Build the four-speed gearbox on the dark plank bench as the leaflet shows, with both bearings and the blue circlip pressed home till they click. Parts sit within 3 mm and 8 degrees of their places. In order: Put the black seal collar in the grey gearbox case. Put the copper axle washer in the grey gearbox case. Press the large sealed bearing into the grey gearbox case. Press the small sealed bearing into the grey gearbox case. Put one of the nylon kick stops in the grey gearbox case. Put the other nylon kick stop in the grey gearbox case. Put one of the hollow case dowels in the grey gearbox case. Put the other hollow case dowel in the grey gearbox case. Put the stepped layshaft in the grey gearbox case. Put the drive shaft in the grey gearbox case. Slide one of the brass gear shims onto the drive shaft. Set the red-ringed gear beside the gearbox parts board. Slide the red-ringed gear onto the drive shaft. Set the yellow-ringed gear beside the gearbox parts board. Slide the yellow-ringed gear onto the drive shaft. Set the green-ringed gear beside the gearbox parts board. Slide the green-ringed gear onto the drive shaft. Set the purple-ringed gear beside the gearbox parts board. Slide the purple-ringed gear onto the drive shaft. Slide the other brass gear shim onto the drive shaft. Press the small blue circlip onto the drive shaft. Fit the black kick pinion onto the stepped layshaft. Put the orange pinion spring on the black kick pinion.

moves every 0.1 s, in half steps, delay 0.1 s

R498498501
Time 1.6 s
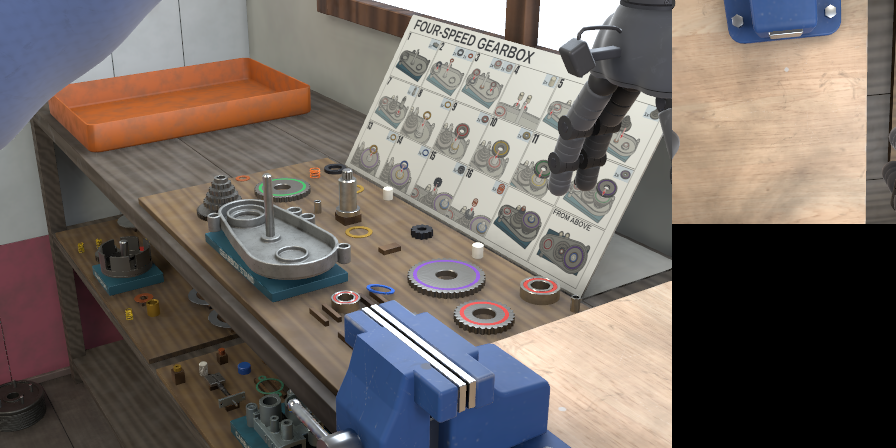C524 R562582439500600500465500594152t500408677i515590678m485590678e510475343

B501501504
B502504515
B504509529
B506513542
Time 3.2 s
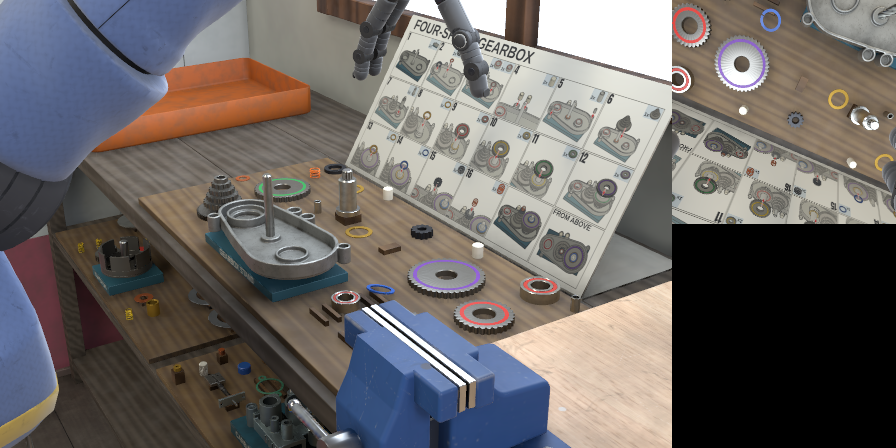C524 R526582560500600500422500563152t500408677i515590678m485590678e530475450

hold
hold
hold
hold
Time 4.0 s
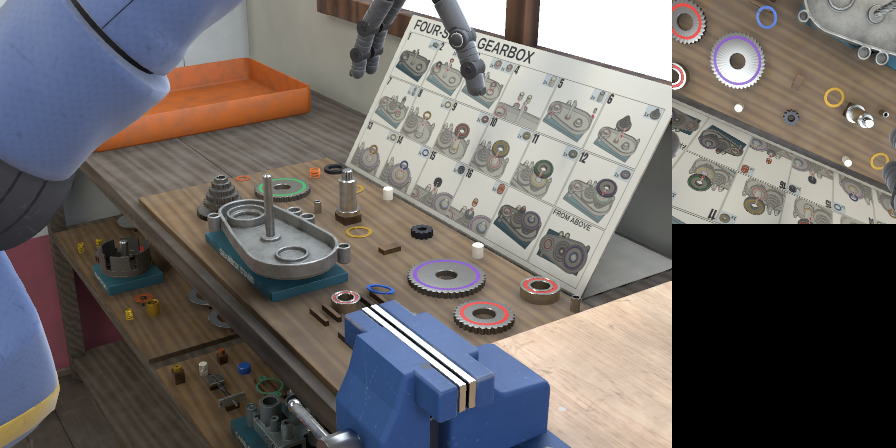C524 R526582560499600500422500563152t500408677i515590678m485590678e530475452

hold
hold
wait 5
R482494525t500505500i500495500m500495500
R465492553500498498500t500512500i500488500m500488500
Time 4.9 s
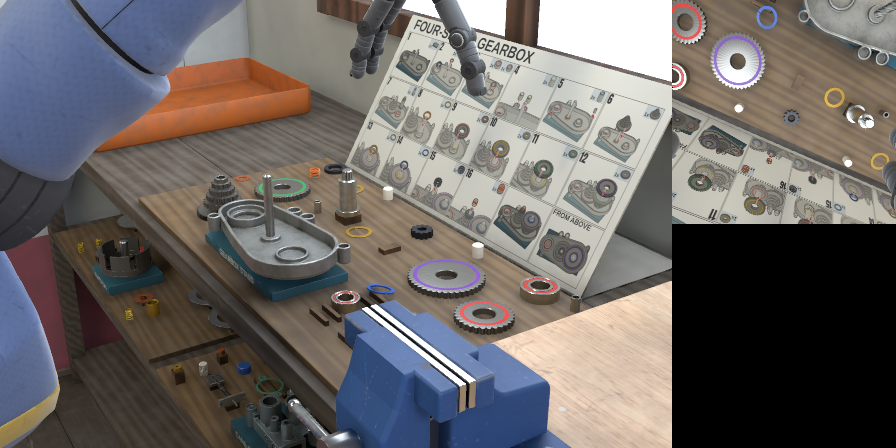C524 R526581561499600500422499563152t500408677i515590678m485590678e530475452

R447504586499494498500e475498589
R434518606500494500500t500510499i500490499m500490499e468504610
R428528617500492500500t500508499i500490499m500489499e466514619
R430528617502492500500t500507500i500489500m500489500e464520619
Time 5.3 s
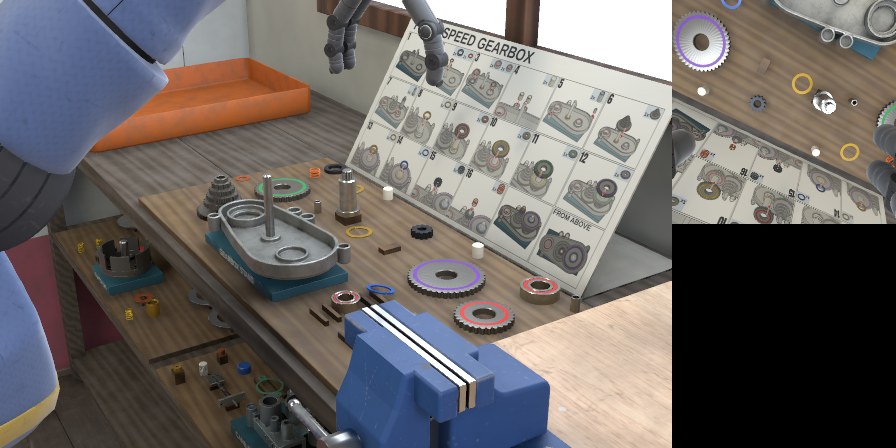C524 R514584580500600499420500560132t500422677i515576678m485576678e525474470

R428528617502492500500t500506500i500488500m500488500e458524618
R428528615502492499500t500506500i500487500m500487500e452528616
R428530617502492499500t500507500i500488500m500488500e448534615
R431536611502494499500t500508500i500488500m500488500e450538609
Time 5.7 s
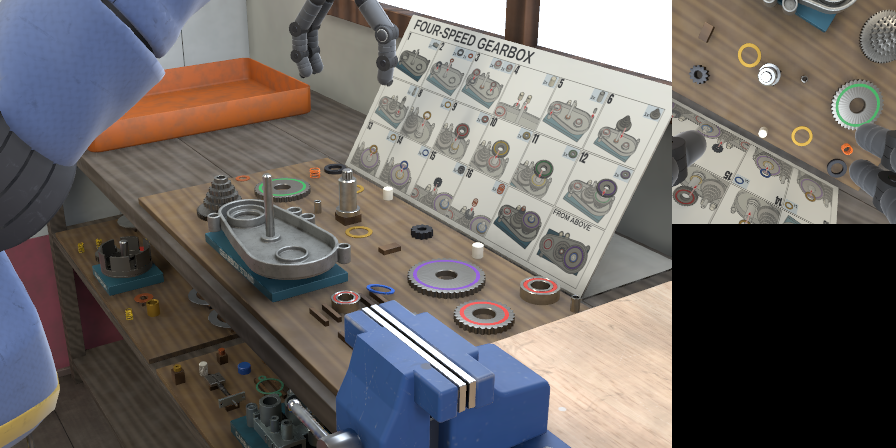C524 R500590604500600499417501555109t500430677i515561678m485561678e514478495

R445552586502496500500t500508500i500488500m500488500e465544588
R464562557504496501500t500509500i500488497m500488497e485546562
R483542527t500509500i500488492m500488491e499534531
Rt500510500i500487486m500487485e504516509
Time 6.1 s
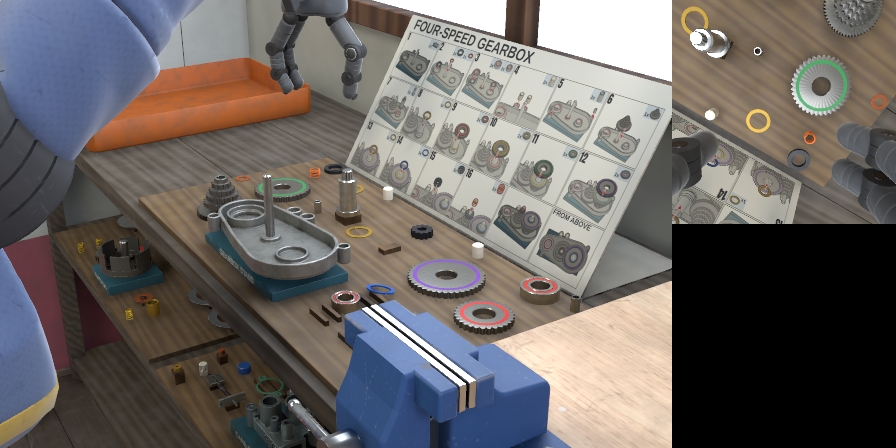C524 R490602621500600499415500552085t500440677i515547676m485547676e505486514

R499496498502500499500t500510500i500488485m500488485
Rt500511496i500491490m500491491
Rt500512490i500497495m500497496
Rt500512485i500498499m500498499
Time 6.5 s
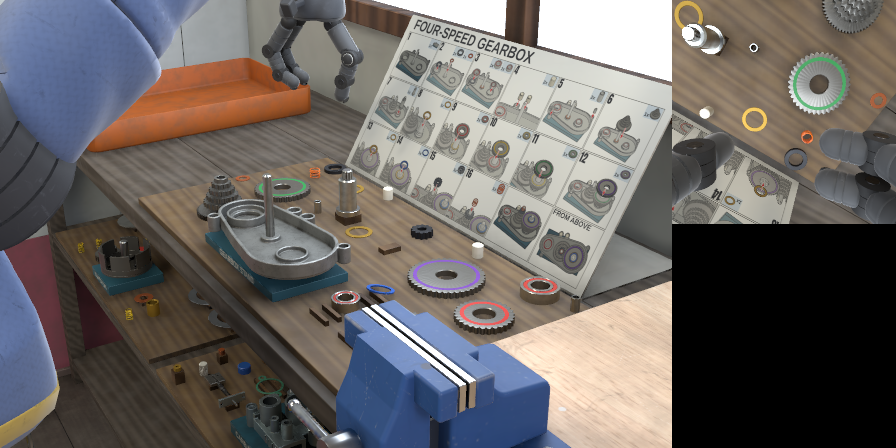C524 R490602621500600500415500552057t500453675i515533661m485532661e505487515

Rt500512485
Rt500509495i500497499m500497499
R496494499t500506503i500492497m500492497
R494494499t500496504i500500499m500500499
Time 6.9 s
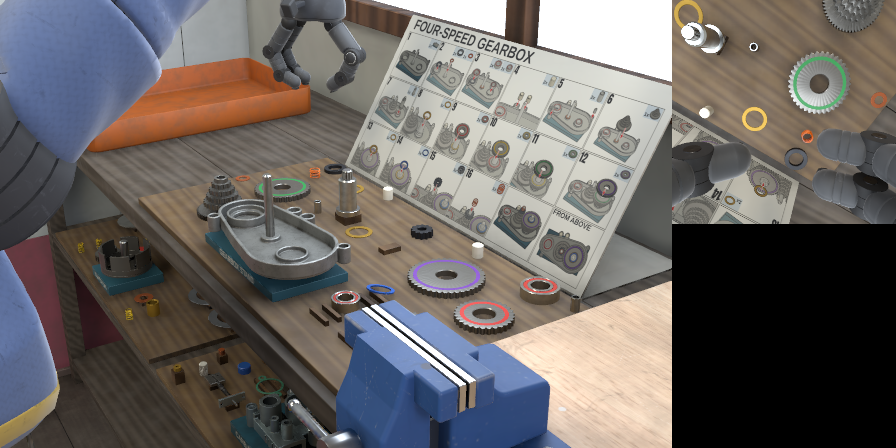C524 R490602621500600500415500552041t500467661i515531660m485530660e505487515

Rt500499497i500502501m500502501
Rt500500495
Rt500503496i500498500m500498500
Rt500499499i500501500m500501500
R500504508t500501499
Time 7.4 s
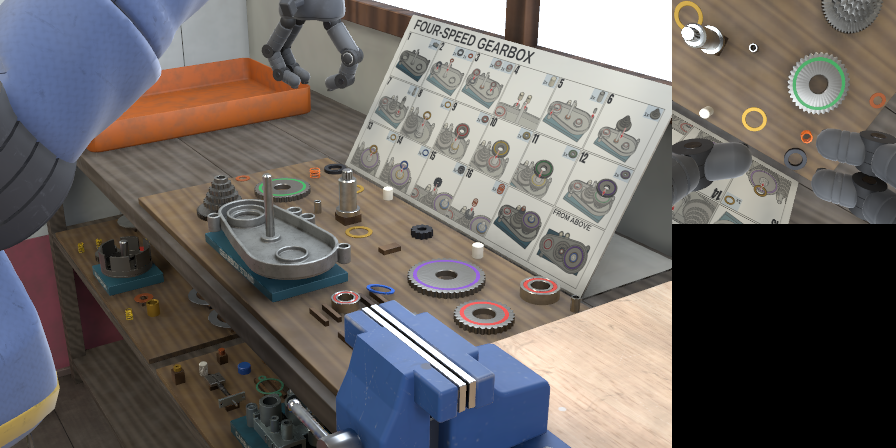C524 R490602621500600500415500552041t500467660i515530660m485530660e505487515

R506518528
R511544548i500501500
R517576568
R522598575
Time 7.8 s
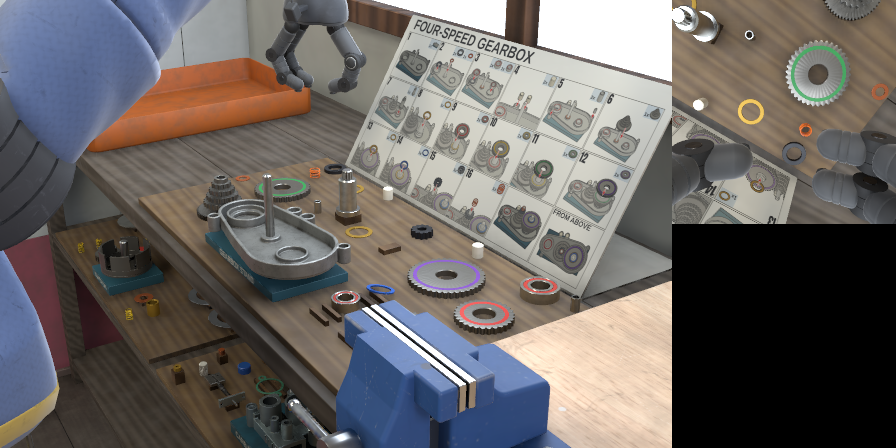C524 R491606627500600500415500552041t500467659i515531660m485531660e504491520

R521610577e475592580
R516606563e476586568
R510596545e492590552
R505574524e509584531
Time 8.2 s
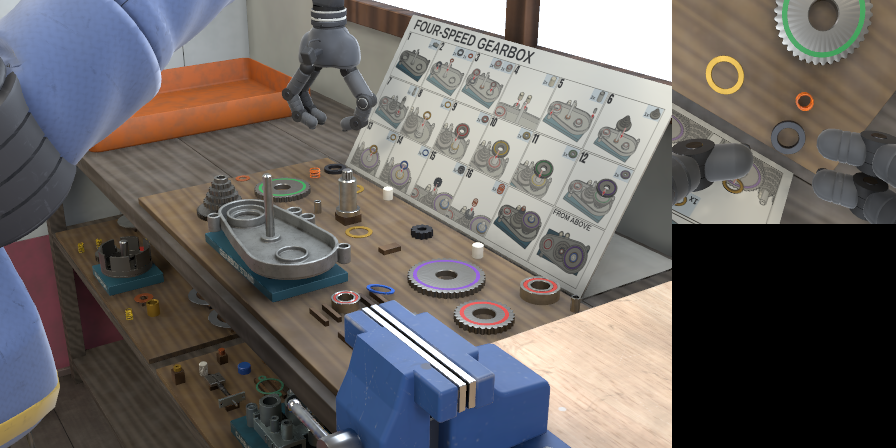C524 R496629642499600498415500552041t500468659i515531660m485531660e498508536

R500538508e511550513
Re505520505
hold
hold
